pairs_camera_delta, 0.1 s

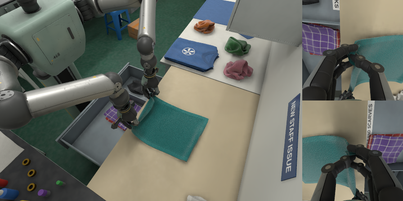R -96 117 817, 12 57 81, -86 -35 37, 0, tips 0 -3 142, 23 -3 142, 0 15 149, -23 -3 142. L 2 -33 918, 6 63 77, 87 35 -34, 1, tips 0 3 142, 23 2 142, 0 -15 149, -23 -3 144. Base. Camera 1592, -4 -59 -81

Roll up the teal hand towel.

R: position x=-12 y=-1 z=+11 rotation rx=+1.7 ry=-2.9 rz=+1.3 grip=-1 thumb thumb_x=+0 thumb_y=+16 thumb_z=-11 index index_x=+0 index_y=-2 index_z=-1 middle middle_x=+0 middle_y=-21 middle_z=-8 ring ring_x=+0 ring_y=-1 ring_z=+0 | L: position x=-13 y=-2 z=+12 rotation rx=+1.8 ry=-2.3 rz=+2.2 grip=-1 thumb thumb_x=+0 thumb_y=-15 thumb_z=-9 index index_x=+0 index_y=+1 index_z=+0 middle middle_x=+0 middle_y=+20 middle_z=-8 ring ring_x=+0 ring_y=+7 ring_z=-3 | base forward=+0 left=+0 turn_left=+0.0
